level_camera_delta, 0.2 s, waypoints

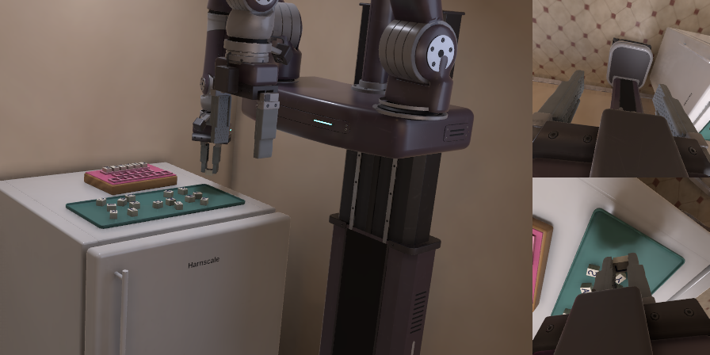R -110 480 1861, 0 100 1, 99 0 -14, 20. L -19 233 1073, 0 100 0, -65 0 76, 94. Base. Camera 554, 2 26 97, 100 -8 0

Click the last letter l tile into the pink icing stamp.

R467500513500446500480 L500500500500500500500 B500500500
